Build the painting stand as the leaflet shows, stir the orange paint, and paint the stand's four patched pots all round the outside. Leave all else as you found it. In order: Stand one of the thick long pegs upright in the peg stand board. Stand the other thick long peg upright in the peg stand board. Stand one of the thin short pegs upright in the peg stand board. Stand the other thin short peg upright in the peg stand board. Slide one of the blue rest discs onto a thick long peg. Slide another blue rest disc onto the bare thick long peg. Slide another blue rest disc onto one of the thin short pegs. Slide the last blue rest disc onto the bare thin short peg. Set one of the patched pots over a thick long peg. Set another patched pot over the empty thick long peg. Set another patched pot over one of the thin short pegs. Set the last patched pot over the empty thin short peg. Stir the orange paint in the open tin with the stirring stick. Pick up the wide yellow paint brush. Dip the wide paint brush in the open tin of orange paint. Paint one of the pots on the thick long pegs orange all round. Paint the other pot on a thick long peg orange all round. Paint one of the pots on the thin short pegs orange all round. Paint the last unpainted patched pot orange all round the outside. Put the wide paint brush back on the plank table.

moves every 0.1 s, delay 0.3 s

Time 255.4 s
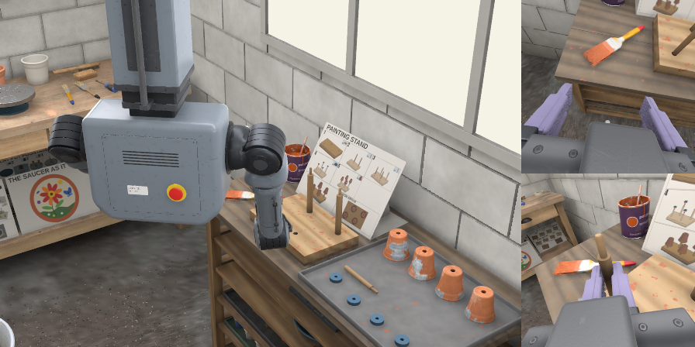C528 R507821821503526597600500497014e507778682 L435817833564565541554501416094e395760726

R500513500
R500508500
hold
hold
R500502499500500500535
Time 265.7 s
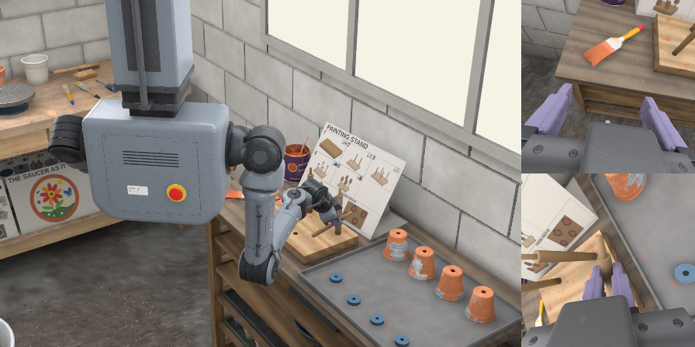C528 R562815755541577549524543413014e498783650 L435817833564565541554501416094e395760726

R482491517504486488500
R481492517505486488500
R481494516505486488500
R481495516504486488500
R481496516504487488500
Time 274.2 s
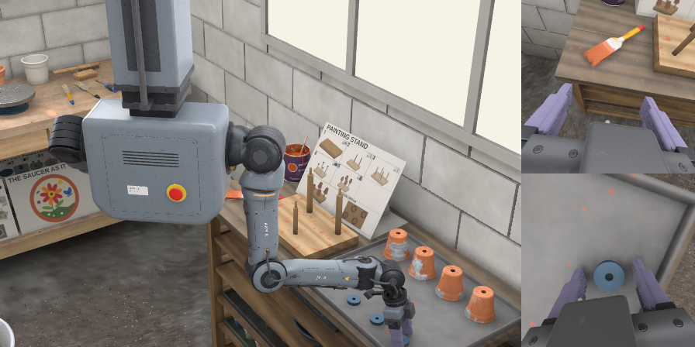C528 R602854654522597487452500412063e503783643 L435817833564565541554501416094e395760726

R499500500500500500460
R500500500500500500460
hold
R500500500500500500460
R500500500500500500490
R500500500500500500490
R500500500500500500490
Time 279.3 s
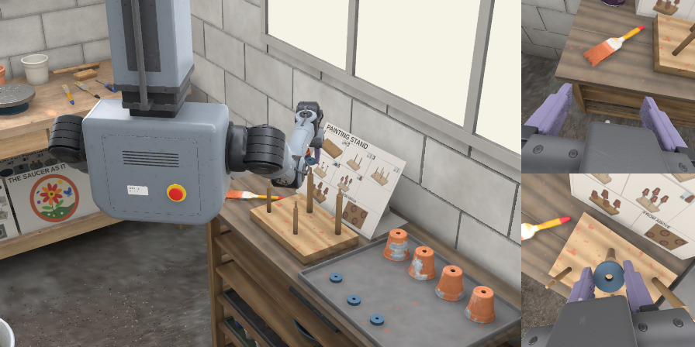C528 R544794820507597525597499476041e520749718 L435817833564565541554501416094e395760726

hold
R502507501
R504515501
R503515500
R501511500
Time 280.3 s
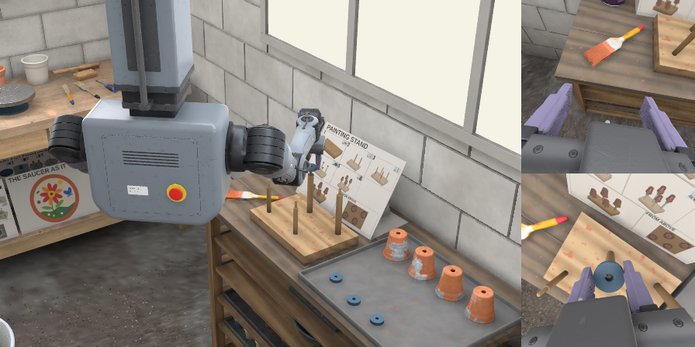C528 R545802821506597525597500476041e521748719 L435817833564565541554501416094e395760726

R500503500
hold
hold
R500501500500500500519
hold
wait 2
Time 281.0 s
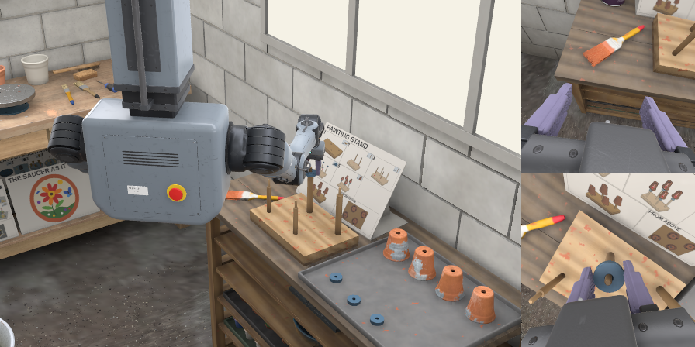C528 R545807821506597525597500476041e521747719 L435817833564565541554501416094e395760726

R500500500
hold
R500494500
R500483499
R500475493501503500504
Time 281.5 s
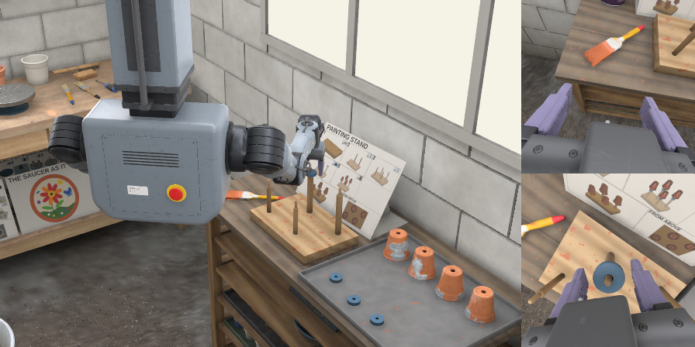C528 R545807821506597525597500476060e521747719 L435817833564565541554501416094e395760726

R501473483501507500500
R503479470501511501500
R505489461502515502500
R507498456502518503500
R509504455501518503500
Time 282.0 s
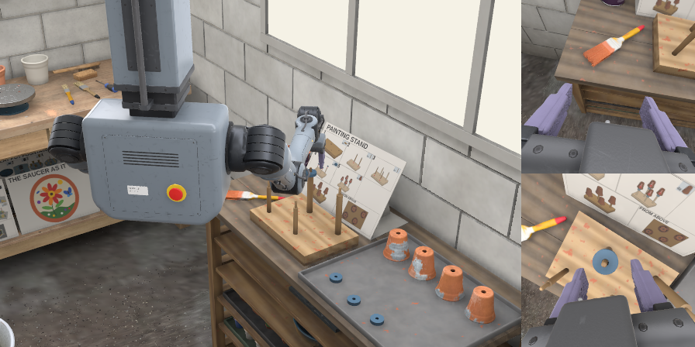C528 R545796816508596526595500469060e520753715 L435817833564565541553501416094e395760726

R511507455501518503500
R513511455501519503500
R514514454500518502500
R515516455499518502500
R515519455499518503500
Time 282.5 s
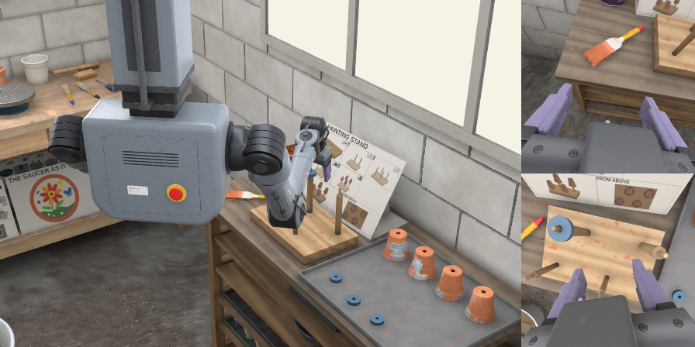C528 R550796791512596527580507440064e518769696 L435817833564565541553501415094e395760726

R515520455500518503500
R516521455499518502500
R517523455499518502500
R517523456499518502500
R516524456498517502500
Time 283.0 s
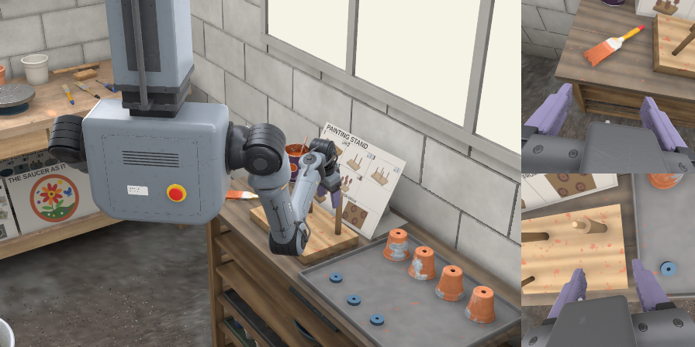C528 R557806766516596522554510416064e519779675 L435817833564565541553501415094e395760726

R517523456498517502500
R517523456498517501500
R516523456498517501500
R516523455498517501500
R515522455497517500500
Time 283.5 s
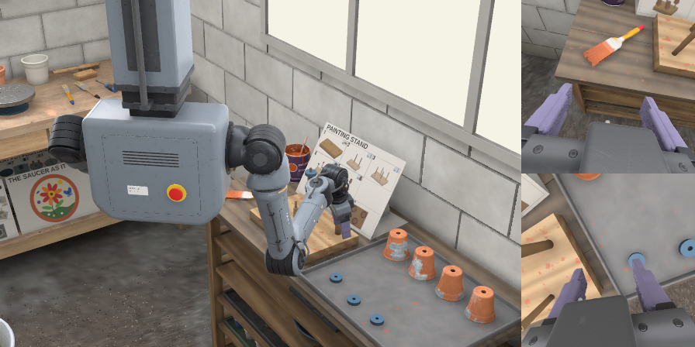C528 R566819741518597513522509403064e516782657 L435817833564565541553501416094e395760726

R516521454497518500500
R516520454497518500500
R515520454497517499500
R514518453497517498500
R514515452497518498500
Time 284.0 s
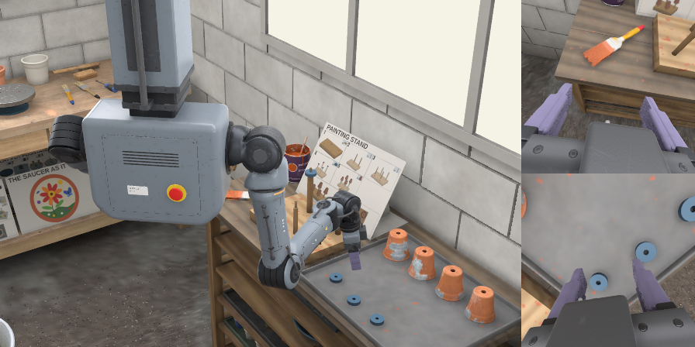C528 R575831715519598503489505401064e512782643 L435817833564565541553501416094e395760726

R513513453497517498500
R511511455498516498500
R509508462498514498500
R507505473498510498500
R505503484499506498500
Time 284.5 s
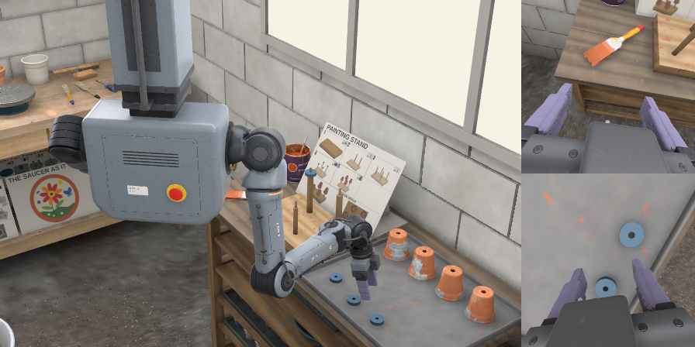C528 R582840689521597491457501410064e508781634 L435817833564565541553501416094e395760726

R501501493
hold
hold
hold
R503508499499500501500
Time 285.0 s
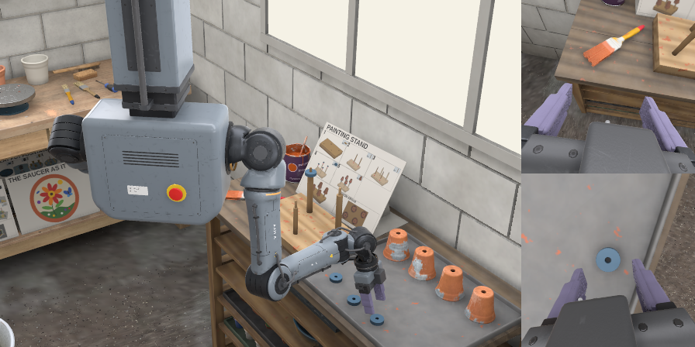C528 R584842678522597486445501416064e505780630 L435817833564565541554501416094e395760726

R506516497
R506519497e496503510
R505520497
R503519498
R501516500
R500509500
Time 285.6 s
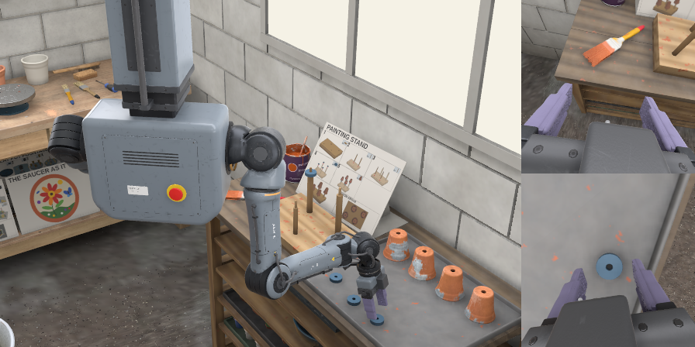C528 R586848677521597485445499416064e504781633 L435817833564565541554501416094e395761726

R500503500
hold
R500500500500500500460
R500500500500500500460
R500500500500500500460
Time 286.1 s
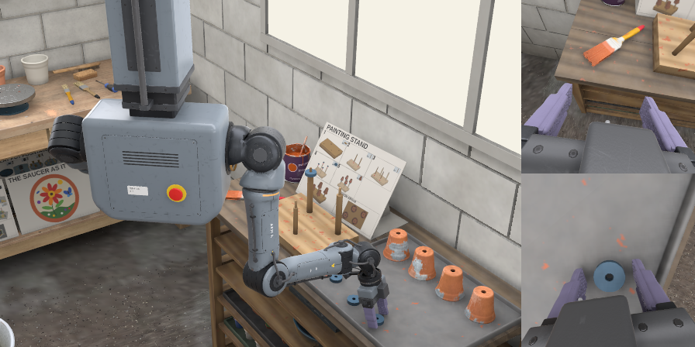C528 R587855677521597486445500416064e503782637 L435817833564565541554501416094e395761726

hold
R500500500500500500460
R500500500500500500460
R500500500500500500490
R500500500500500500490
R500500500500500500490
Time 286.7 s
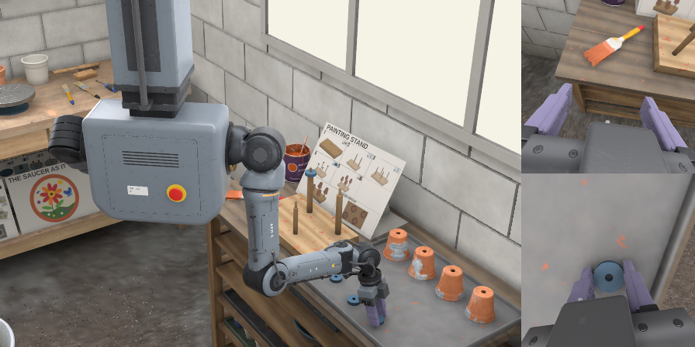C528 R587855677521597486445500416040e503782637 L435817833564565541554501416094e395761726

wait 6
R500488500
R499477502500499500500
R498473515500495500500
R495473530499490500500
R493475541499487501500
R492477545500486501500
R491477548501485500500
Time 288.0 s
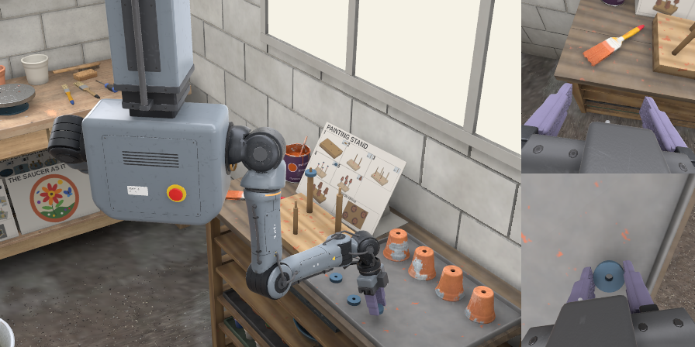C528 R586845682522597487450500413040e505781634 L435817833564565541553501416094e395761726

R491477549501485500500
R491477548500486501500
R491478548500485501500
R491478548500485500500
R490478548501486500500
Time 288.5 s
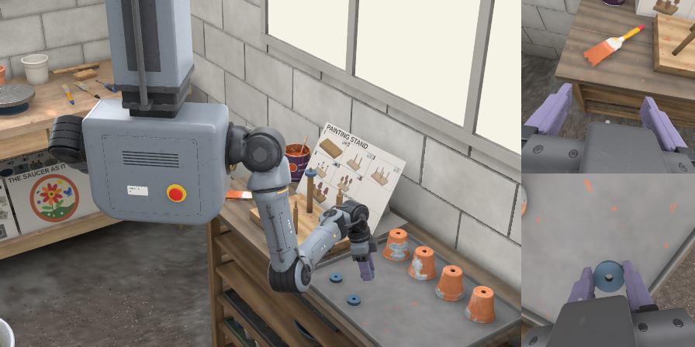C528 R582832707525597493476499403040e519780636 L435817833564565541554501416094e395761726

R491477548501485501500
R491477548500485501500
R491477548500485500500
R490477548500485500500
R490477547500485500500
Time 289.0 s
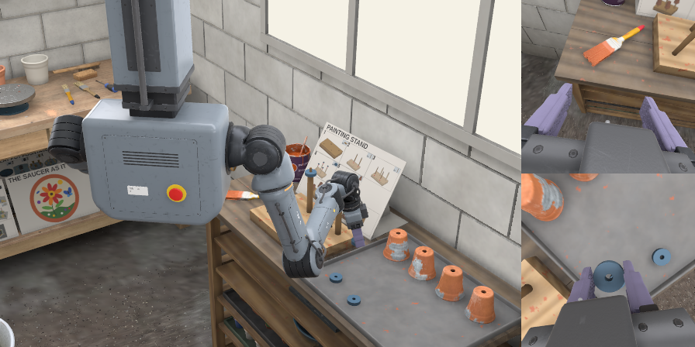C528 R577819734525597500504499400040e528780651 L435817833564565541554501416094e395761726

R490477547501485500500
R490477547501485500500
R490477547500485500500
R492476545500486500500
R492478542501487501500
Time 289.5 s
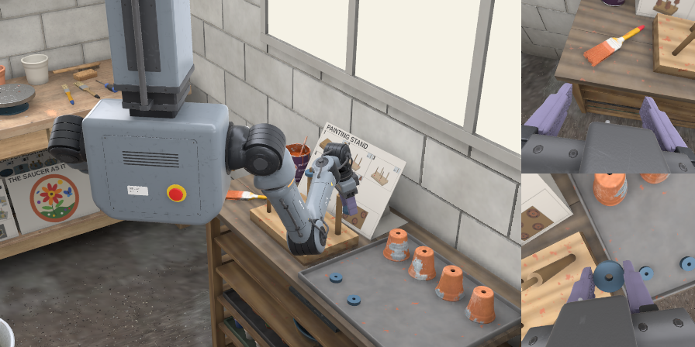C528 R572807761524597508533499405040e531776672 L435817833564565541554501416094e395761726

R493483532501490501500
R495488522500493500500
R498494511500496500500
hold
hold
